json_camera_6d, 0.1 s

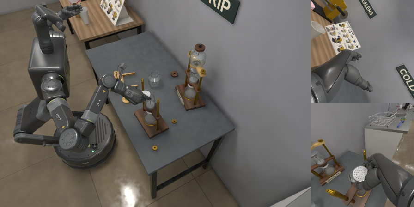R -53 -44 1101, 46 7 89, 72 55 -42, 36, tips 15 11 124, 15 78 125, 6 45 63, -10 43 56, -22 42 51. L -555 -665 1477, 99 -1 -13, -8 75 -66, 96, tips 15 12 123, 21 -106 124, 4 -106 125, -13 -107 122, -28 -104 102. Base. Camera 1138, 0 -61 -79
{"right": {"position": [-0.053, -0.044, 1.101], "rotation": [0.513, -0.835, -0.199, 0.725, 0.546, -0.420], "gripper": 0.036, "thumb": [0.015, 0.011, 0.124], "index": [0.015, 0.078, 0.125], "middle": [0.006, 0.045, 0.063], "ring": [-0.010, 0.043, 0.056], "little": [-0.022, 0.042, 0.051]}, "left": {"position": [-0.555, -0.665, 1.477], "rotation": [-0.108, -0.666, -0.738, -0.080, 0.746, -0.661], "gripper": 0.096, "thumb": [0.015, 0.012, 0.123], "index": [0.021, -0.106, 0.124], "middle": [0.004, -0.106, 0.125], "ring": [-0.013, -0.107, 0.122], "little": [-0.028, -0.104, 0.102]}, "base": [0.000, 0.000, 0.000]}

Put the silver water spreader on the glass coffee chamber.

{"right": {"position": [-0.037, -0.051, 1.118], "rotation": [0.518, -0.831, -0.202, 0.719, 0.551, -0.424], "gripper": 0.020, "thumb": [0.016, 0.024, 0.123], "index": [0.016, 0.066, 0.123], "middle": [0.006, 0.045, 0.063], "ring": [-0.011, 0.043, 0.055], "little": [-0.022, 0.042, 0.051]}, "left": {"position": [-0.555, -0.665, 1.477], "rotation": [-0.110, -0.666, -0.738, -0.080, 0.746, -0.661], "gripper": 0.096, "thumb": [0.015, 0.012, 0.123], "index": [0.021, -0.106, 0.124], "middle": [0.004, -0.106, 0.125], "ring": [-0.013, -0.107, 0.122], "little": [-0.028, -0.104, 0.102]}, "base": [0.000, 0.000, 0.000]}
